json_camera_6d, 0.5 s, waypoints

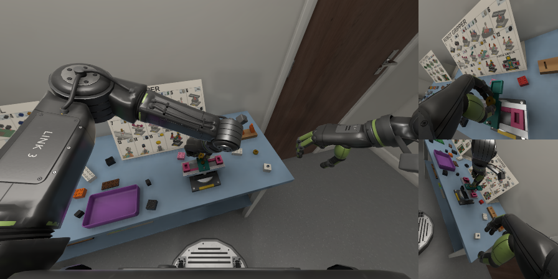R 300 55 431, 0 65 76, -77 -48 42, 48, tips 15 16 124, 24 78 125, 7 78 126, -10 40 66, -21 39 59. L -28 59 550, -1 66 75, 75 50 -43, 17, tips 15 -32 124, 24 -64 125, 6 -64 124, -9 -40 64, -21 -40 58. Base. Head 0 49. Camera 1403, 0 -66 -75
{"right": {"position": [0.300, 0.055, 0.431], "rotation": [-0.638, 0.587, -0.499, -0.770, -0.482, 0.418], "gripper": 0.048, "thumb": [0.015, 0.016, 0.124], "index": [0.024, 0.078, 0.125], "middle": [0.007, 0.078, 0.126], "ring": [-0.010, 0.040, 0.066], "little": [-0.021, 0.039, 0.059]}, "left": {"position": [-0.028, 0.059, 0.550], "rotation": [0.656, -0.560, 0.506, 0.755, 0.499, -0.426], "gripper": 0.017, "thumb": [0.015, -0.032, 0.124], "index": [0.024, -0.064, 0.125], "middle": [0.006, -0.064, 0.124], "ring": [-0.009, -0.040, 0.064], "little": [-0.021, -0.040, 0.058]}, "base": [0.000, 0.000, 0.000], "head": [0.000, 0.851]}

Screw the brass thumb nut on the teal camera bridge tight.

{"right": {"position": [0.299, 0.055, 0.431], "rotation": [-0.638, 0.587, -0.499, -0.770, -0.482, 0.418], "gripper": 0.048, "thumb": [0.015, 0.016, 0.124], "index": [0.024, 0.078, 0.125], "middle": [0.007, 0.078, 0.125], "ring": [-0.010, 0.041, 0.066], "little": [-0.021, 0.039, 0.059]}, "left": {"position": [-0.030, 0.058, 0.551], "rotation": [0.997, 0.060, -0.044, -0.074, 0.754, -0.653], "gripper": 0.001, "thumb": [0.017, -0.055, 0.115], "index": [0.021, -0.051, 0.121], "middle": [0.005, -0.053, 0.120], "ring": [-0.010, -0.040, 0.060], "little": [-0.021, -0.040, 0.054]}, "base": [0.000, 0.000, 0.000], "head": [-0.002, 0.850]}
